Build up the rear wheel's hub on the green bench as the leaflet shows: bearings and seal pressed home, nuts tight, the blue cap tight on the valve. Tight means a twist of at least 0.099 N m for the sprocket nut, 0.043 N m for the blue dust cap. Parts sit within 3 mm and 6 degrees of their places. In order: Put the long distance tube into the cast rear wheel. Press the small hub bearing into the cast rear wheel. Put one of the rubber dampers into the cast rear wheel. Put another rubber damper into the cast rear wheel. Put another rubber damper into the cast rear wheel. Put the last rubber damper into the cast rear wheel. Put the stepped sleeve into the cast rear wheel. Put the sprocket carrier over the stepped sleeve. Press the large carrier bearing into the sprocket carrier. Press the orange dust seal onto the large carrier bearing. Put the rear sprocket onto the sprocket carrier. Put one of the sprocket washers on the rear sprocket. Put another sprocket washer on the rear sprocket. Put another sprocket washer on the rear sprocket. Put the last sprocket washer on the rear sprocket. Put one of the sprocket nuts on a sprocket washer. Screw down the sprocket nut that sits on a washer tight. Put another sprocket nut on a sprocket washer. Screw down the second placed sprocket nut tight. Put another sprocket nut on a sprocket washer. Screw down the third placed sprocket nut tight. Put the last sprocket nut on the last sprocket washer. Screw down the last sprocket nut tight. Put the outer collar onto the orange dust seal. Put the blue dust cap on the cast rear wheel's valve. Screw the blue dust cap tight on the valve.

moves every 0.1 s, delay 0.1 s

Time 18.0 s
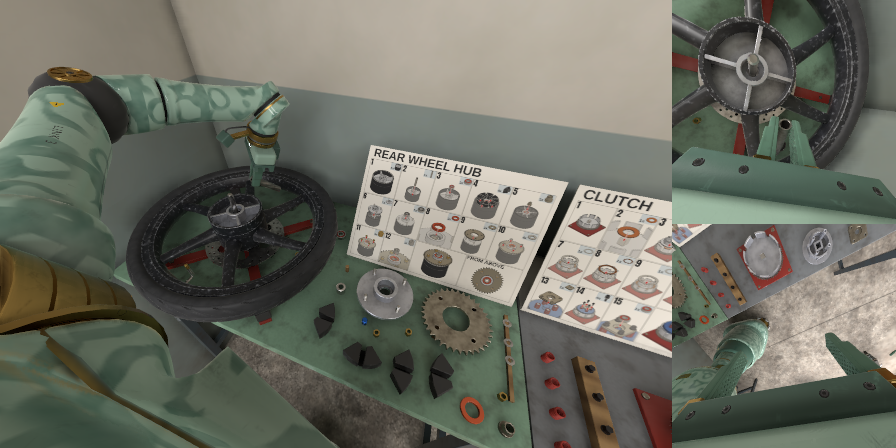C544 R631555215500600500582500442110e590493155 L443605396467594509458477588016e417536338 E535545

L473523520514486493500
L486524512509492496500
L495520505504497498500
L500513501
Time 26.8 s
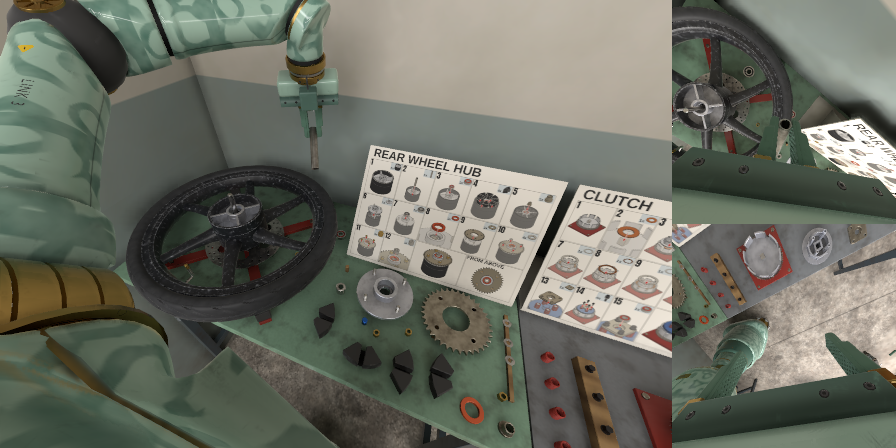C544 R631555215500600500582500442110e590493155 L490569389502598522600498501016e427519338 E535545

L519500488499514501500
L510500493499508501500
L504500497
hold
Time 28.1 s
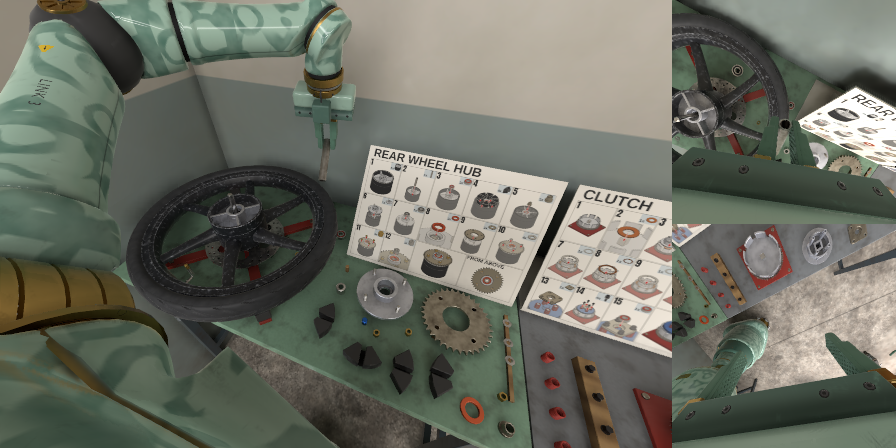C544 R631555215500600500582500442110e590493155 L495574385501598521599502486016e431520339 E535545

L491515498502496502500
L491515498501496502500
L491515499501496502500
L492515499501496502500
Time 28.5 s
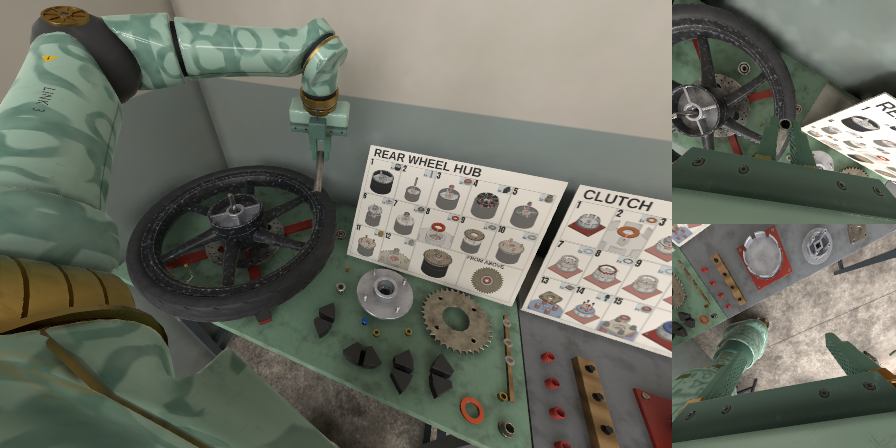C544 R631555215500600500582500442110e590493155 L491581384496597523600506493016e428522339 E535545

L492515498501496502500e499501500
L491515498501496502500e498502500
L492514498501496502500
L491515498501496503500
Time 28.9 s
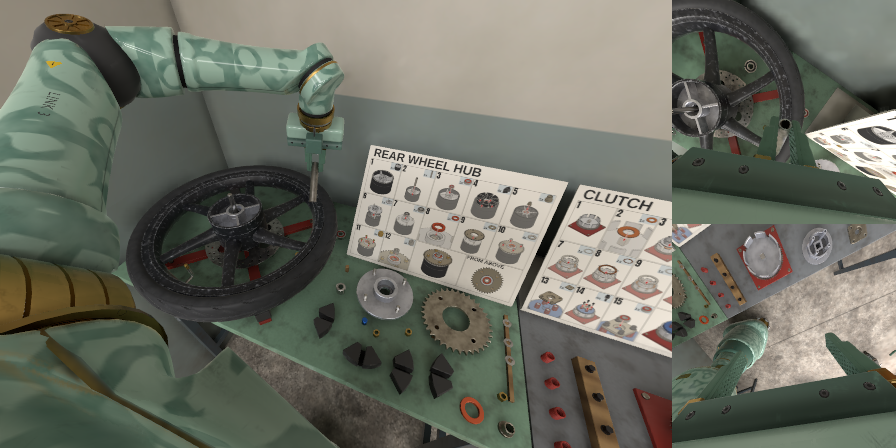C544 R631555215500600500582500442110e590493155 L488588384492597525600509499016e427524340 E535545

L491515499501496503500
L491515498501495502500
L491515498501495502500
L491514499501496502500
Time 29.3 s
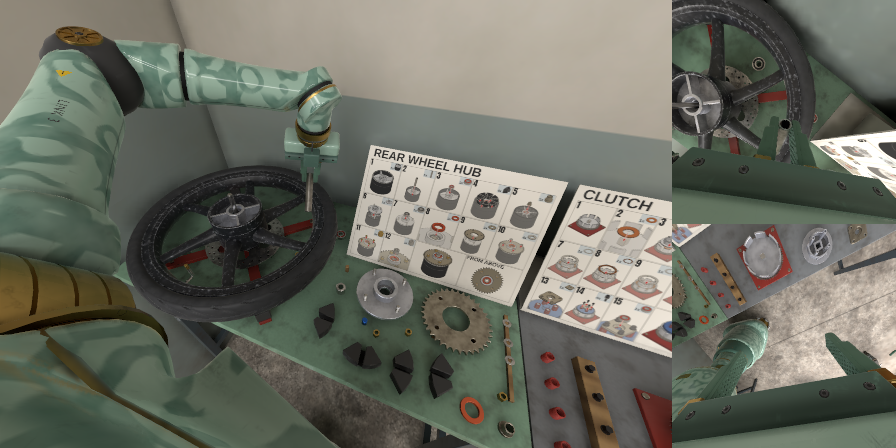C544 R631555215500600500582500442110e590493155 L484595383486596525599512507016e427527340 E535545

L492514499501496502500
L492515498501496502500
L491515498501496502500
L491515498501496503500
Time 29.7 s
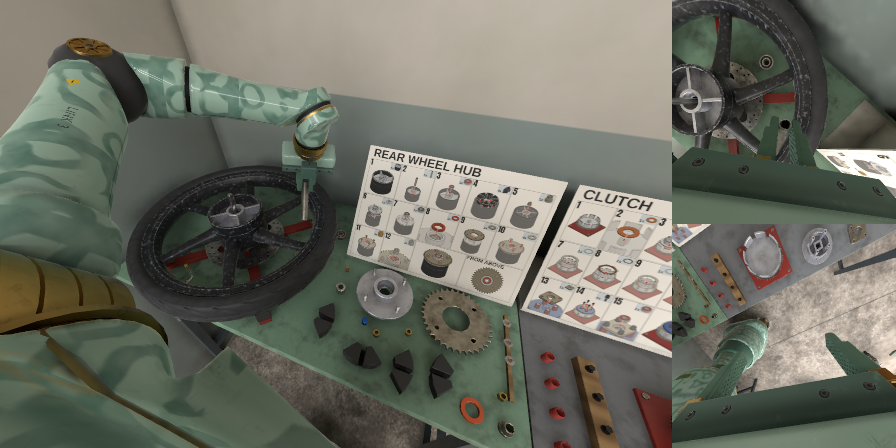C544 R631555215500600500582500442110e590493155 L480602383482595526598515513016e426529341 E535545

L492515498501496503500
L492515498501496502500
L491515498501496502500
L491514498501496502500
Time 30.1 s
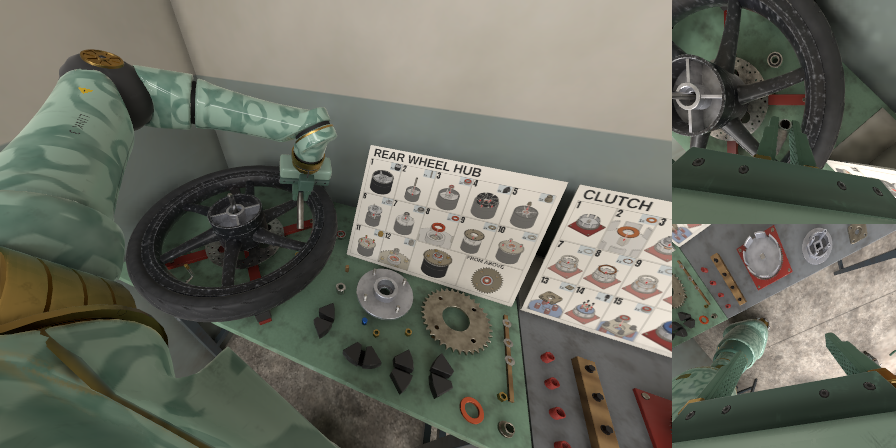C544 R631555215500600500582500442110e590493155 L476609382477594526596519520016e427532341 E535545

L491515498501496502500
L491515499501495502500
L491515499500495503500
L492514498500496503500
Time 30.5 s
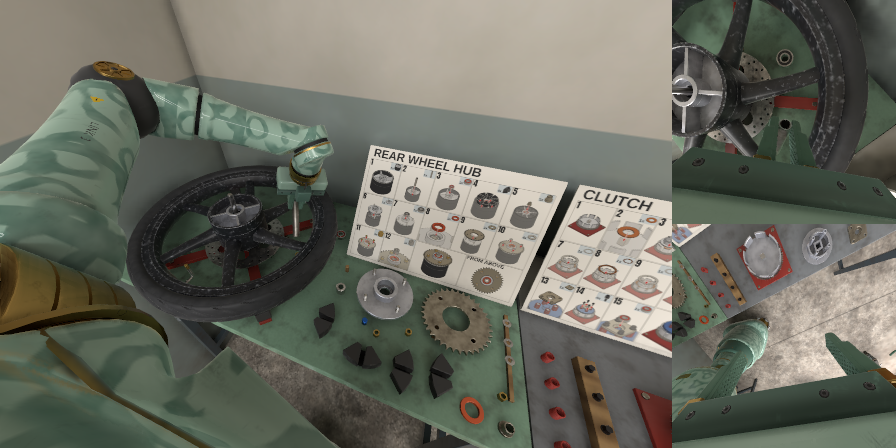C544 R631555215500600500582500442110e590493155 L473616382472592525594522527016e427535342 E535545

L492514498501496502500
L491514498501496502500
L491514498501496502500
L493512498501496502500
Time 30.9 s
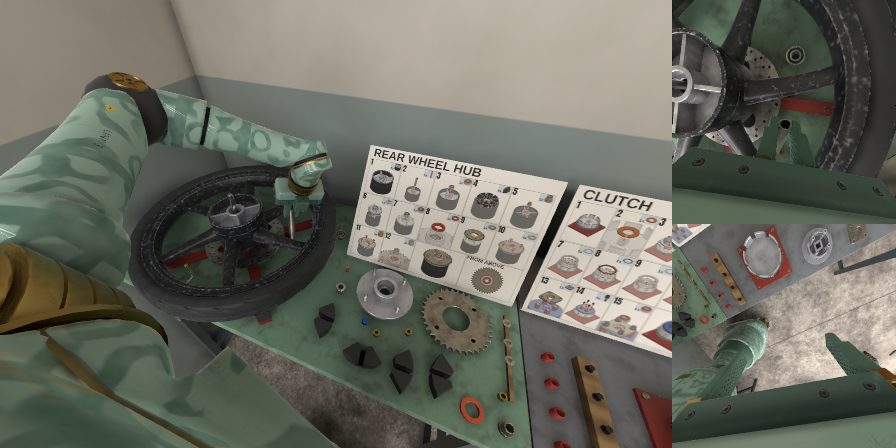C544 R631555215500600500582500442110e590493155 L469622381467591524591525533016e428538342 E535545

L495509499
L497505499500499501500
hold
hold
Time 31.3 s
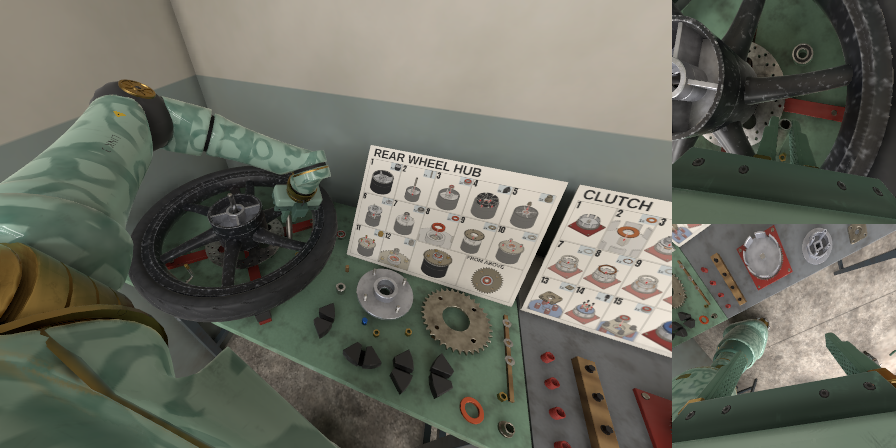C544 R631555215500600500582500442110e590493155 L467626381464590524590526536016e429540343 E535545

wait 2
L503499497501500500500
L506499494502500500500
L509499491502501500500
L510499490503502500500e508497502
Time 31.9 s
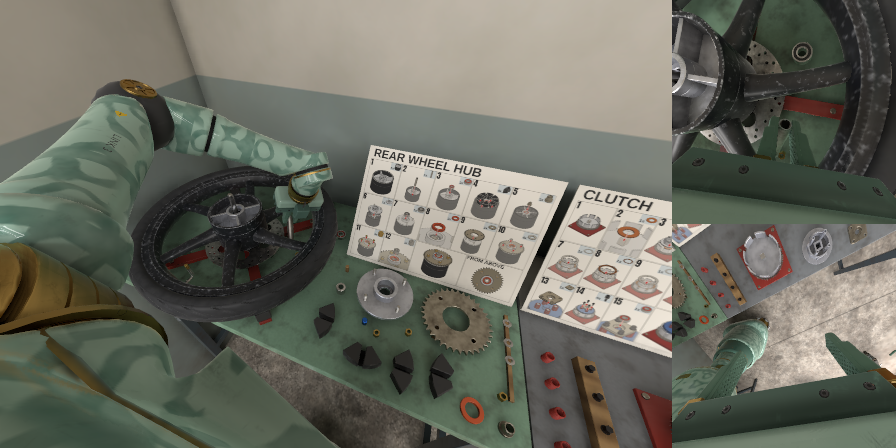C544 R631555215500600500582500442110e590493155 L468626380464590525590526536016e430540343 E535545

L508499493
L505500495501500500500
L502503497
L501504499
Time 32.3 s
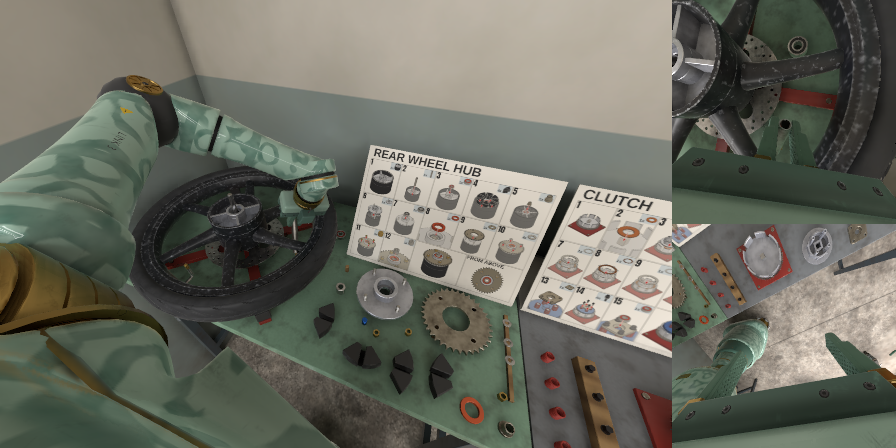C544 R631555215500600500582500442110e590493155 L472626376464589529590525536016e432539343 E535545

L500504500
L500503499
hold
L500501500
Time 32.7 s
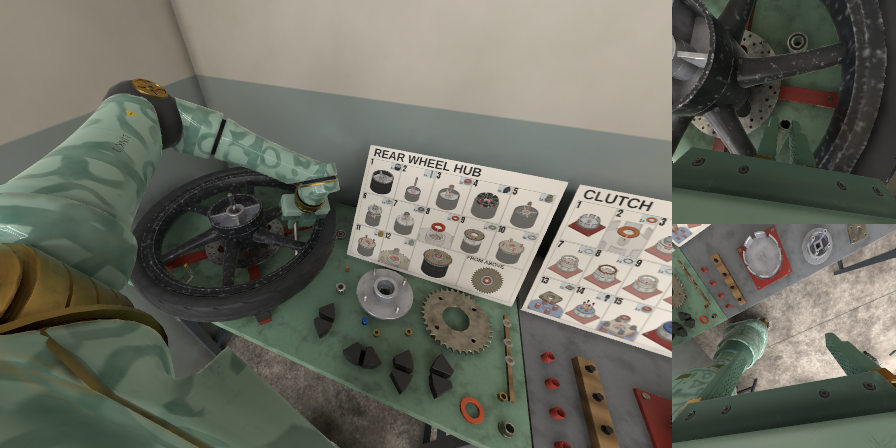C544 R631555215500600500582500442110e590493155 L472628376464589528590525536016e433540344 E535545

hold
L499500500
L499500500501500500500
hold
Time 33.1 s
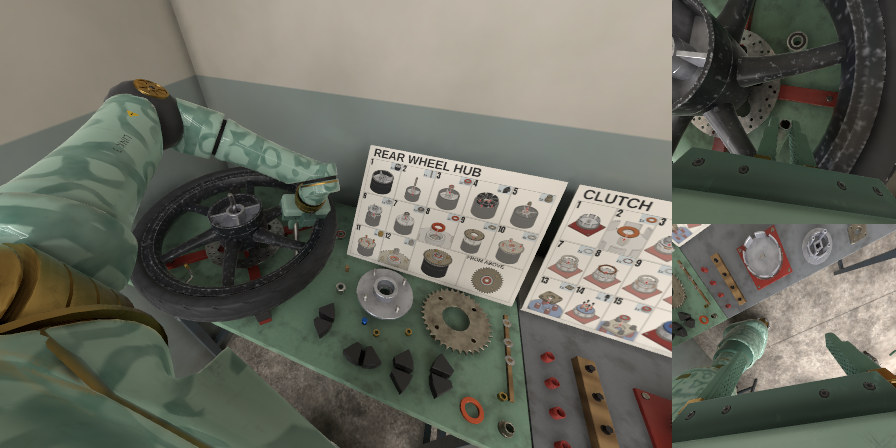C544 R631555215500600500582500442110e590493155 L472628376464589528590525536016e433540344 E535545

hold
L499500502
L499500505501501500500
L500499507502501500500
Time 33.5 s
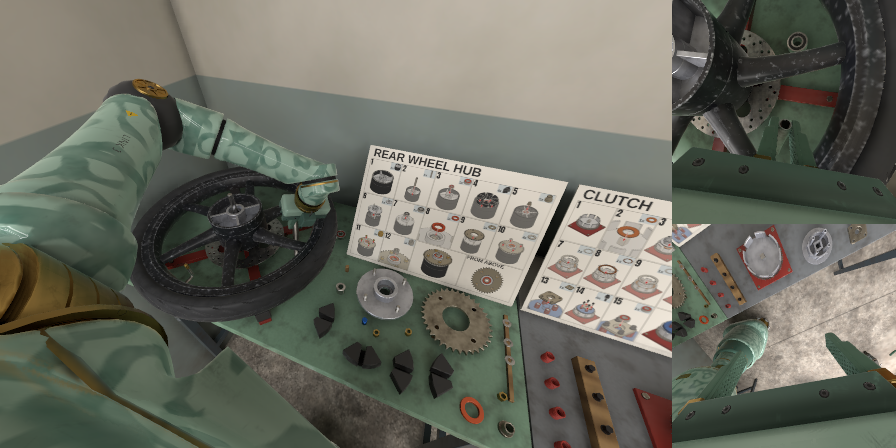C544 R631555215500600500582500442110e590493155 L472628376464589529590525536016e432541344 E535545

L500499508502501500500
L500499509502501501500
L500498510503501500500
L500498511503501500500
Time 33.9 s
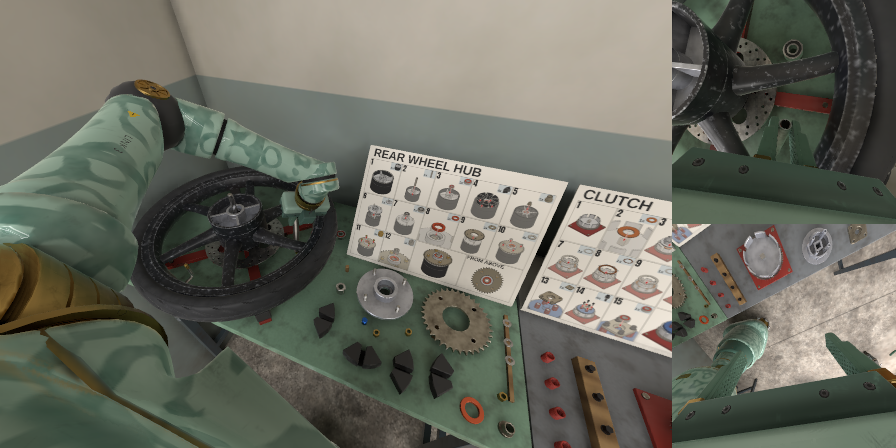C544 R631555215500600500582500442110e590493155 L472627380464588531590524535016e433541344 E535545

L499499511503501500500
L500499511502502500500
L500499511502502500500
L500498511503501500500
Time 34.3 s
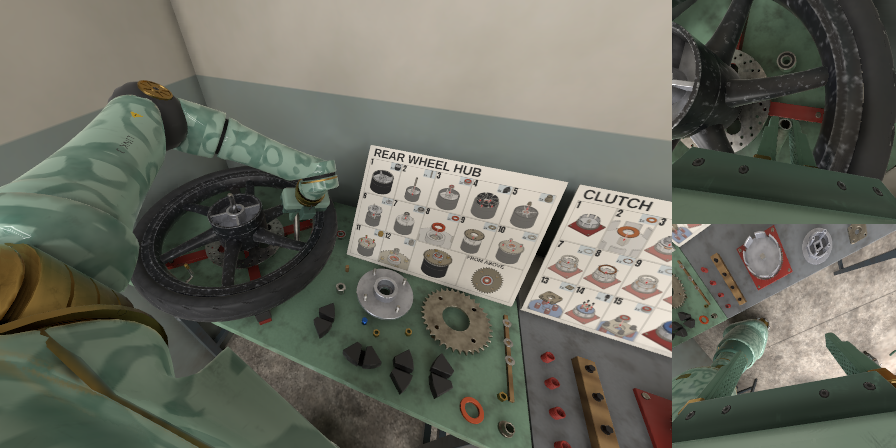C544 R631555215500600500582500442110e590493155 L472627385465587535591523534016e434541344 E535545

L499498511503501500500
L500499509502501500500
L500499507502501500500
L500499504
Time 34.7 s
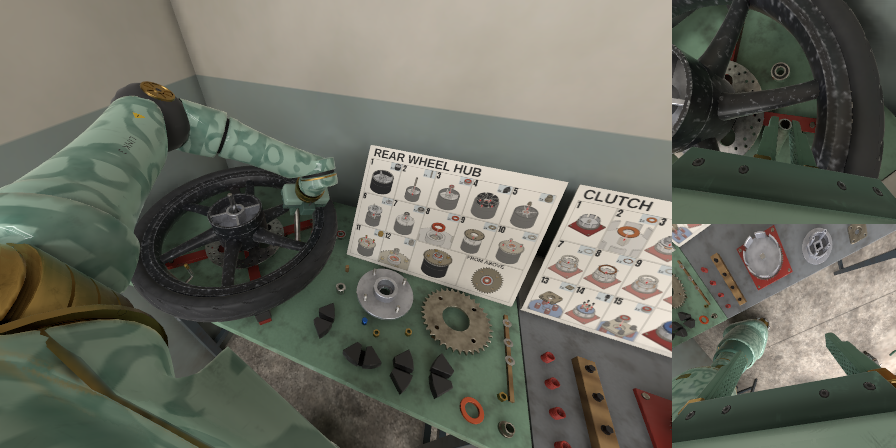C544 R631554215500600500582500442110e590493155 L472627390465585539592522533016e434541344 E535545

hold
hold
hold
hold
L500496501501501501500
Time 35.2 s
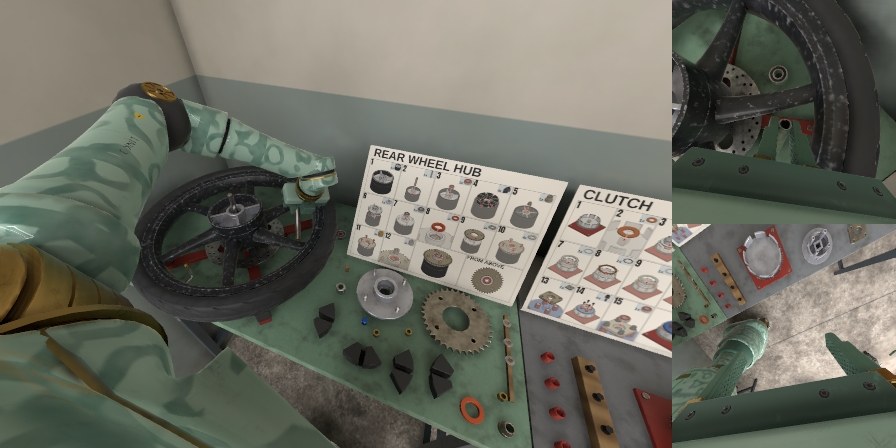C544 R631555215500600500582500442110e590493155 L472626391466585540592522533016e435541344 E535545

L500493503502503501500
L500492505501509500500
L500493507500514500500
L500494509500516500500
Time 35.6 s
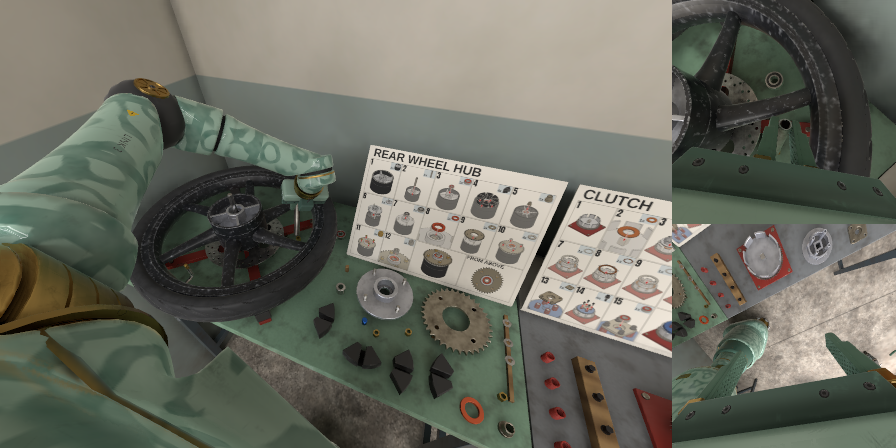C544 R631555215500600500582500442110e590493155 L472624392469584544594522524016e433540344 E535545

L500495509500516500500
L500496506500512500500
L500497503500507500500
L499498501
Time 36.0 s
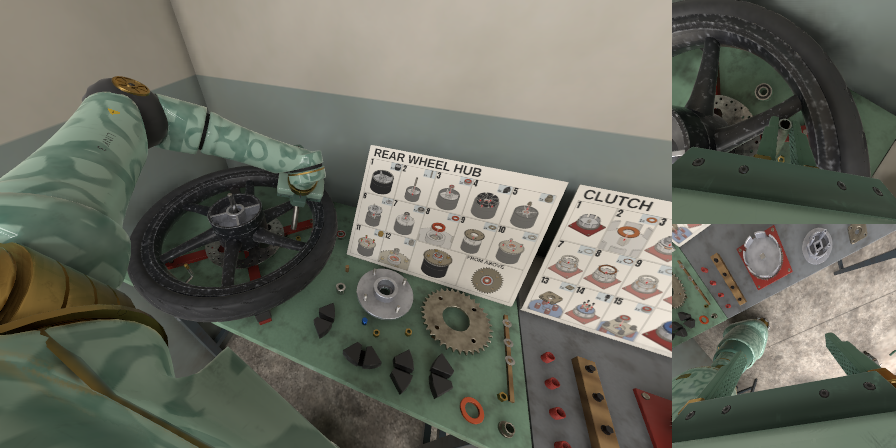C544 R631554215500600500582500442110e590493155 L472622396479584550597522505016e428539342 E535545

hold
L500499500
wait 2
L501493500500502499500
L503484500499505499500
